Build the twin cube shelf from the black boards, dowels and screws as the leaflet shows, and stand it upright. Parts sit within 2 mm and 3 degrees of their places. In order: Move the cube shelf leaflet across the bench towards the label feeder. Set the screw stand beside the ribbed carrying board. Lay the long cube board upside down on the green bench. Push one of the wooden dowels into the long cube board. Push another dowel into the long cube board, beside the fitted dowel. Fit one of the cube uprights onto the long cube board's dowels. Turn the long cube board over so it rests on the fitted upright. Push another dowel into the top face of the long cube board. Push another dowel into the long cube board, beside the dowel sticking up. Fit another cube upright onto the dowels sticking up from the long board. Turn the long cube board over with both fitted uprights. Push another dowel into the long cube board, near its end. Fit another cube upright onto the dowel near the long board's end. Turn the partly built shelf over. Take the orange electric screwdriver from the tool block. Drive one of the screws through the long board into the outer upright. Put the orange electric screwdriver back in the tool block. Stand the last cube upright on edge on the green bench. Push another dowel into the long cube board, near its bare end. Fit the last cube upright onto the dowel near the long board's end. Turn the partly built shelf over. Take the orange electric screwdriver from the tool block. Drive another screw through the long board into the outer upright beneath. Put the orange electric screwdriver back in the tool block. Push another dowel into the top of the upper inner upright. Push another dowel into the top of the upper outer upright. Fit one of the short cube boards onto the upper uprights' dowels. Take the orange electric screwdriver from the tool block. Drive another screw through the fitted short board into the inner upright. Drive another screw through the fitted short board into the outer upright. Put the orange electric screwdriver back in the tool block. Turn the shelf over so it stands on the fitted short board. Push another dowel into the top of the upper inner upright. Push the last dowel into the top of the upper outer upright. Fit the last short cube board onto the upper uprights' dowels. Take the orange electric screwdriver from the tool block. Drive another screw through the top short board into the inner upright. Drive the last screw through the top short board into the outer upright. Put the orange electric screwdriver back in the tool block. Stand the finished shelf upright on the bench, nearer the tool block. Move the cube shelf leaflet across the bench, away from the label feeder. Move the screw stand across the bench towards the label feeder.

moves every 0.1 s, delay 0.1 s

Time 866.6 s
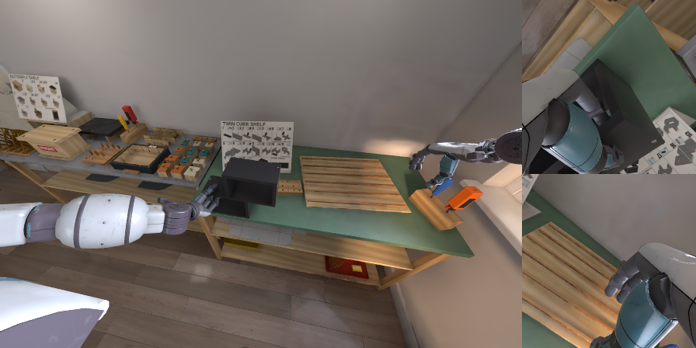C545 R651613360499600503497497600065t522516653i530600655m506601654e666566220 L444656378540500592500400500010t522464655i529434654m507433653e341572284

R554505499500497499500e501495499
R554505499499497499500
R554504499500496499500
R554506499499496500500
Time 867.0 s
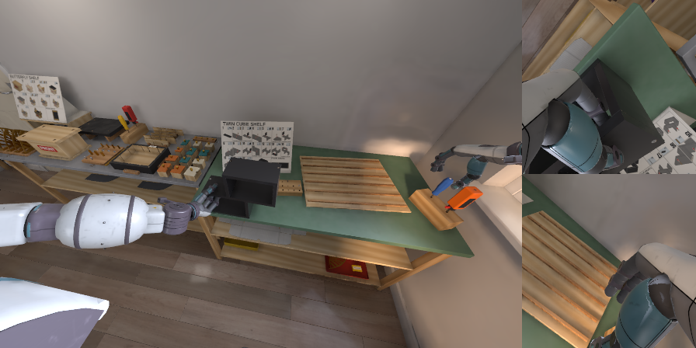C545 R670614360499600503493497600065t522516653i530600655m506601654e666565220 L445656378540500592500400500010t522464655i529434654m507433653e341572284

R554506499499497500500
R554505500500497499500
R553505499500497499500
R549507499499497499500
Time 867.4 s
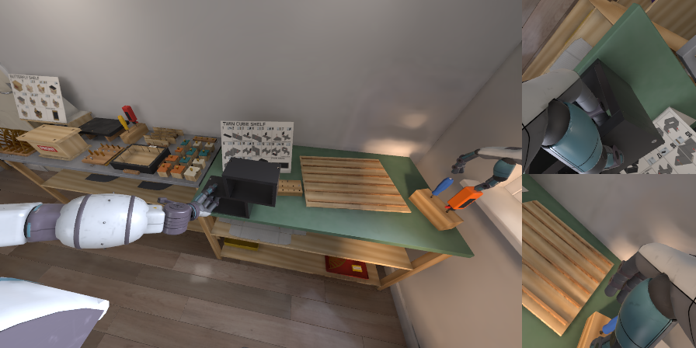C545 R693617360499600503488497599065t522516653i530600655m506601654e665568225 L444656378540500592500400500010t522464655i529434654m507433653e341572284

R541511500499497499500
R531514500
R518515500500499498500
R508513500 L501500500
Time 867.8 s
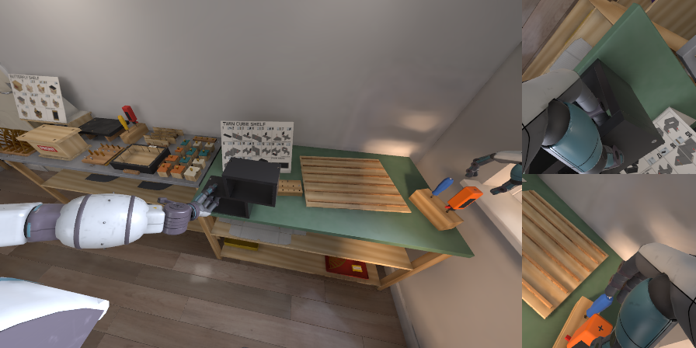C545 R708621359499600502484498599065t522516653i530600655m506601654e663572234 L444656378540500592500400500010t522464655i529434654m507434653e341572284

R503508500
R501504500
R500502500
hold
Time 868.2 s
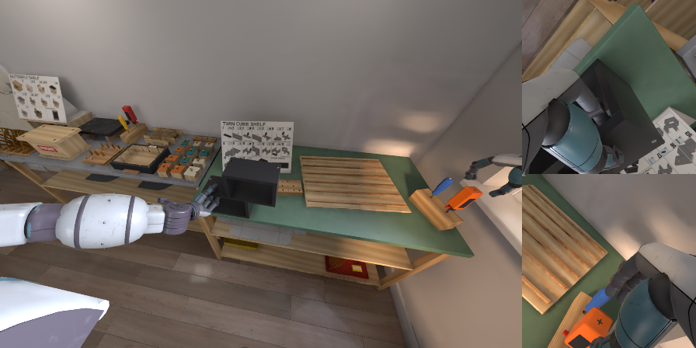C545 R709624359500600502484498599065t522516653i530600655m506601654e662574236 L445656378540500592500400500010t522464655i529434654m507433653e341572284

hold
hold
R500501500500502500500
R500503501500504500500e502497497
R500507501500506500500e502497495
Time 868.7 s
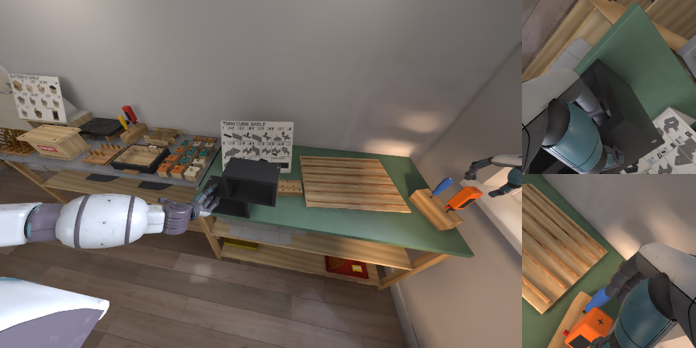C545 R709625359500600502485498599065t522516653i530600655m506601654e662574235 L445656378540500592500400500010t522464655i529434654m507434653e341572284

R500510501500508500500
R500515500500508500500
R500519500500507500500
R500522500
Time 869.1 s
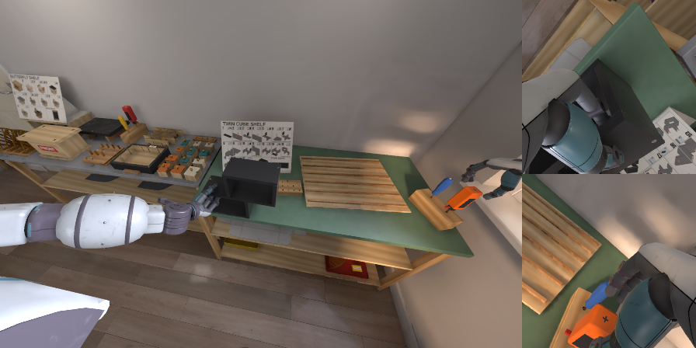C545 R709630360500600501496499600065t522516653i530600655m506601654e663573233 L445657378540500592500400500010t522464655i529434654m507433653e341572284

R499523500500502500500
R500519501
R501515500
R501509500
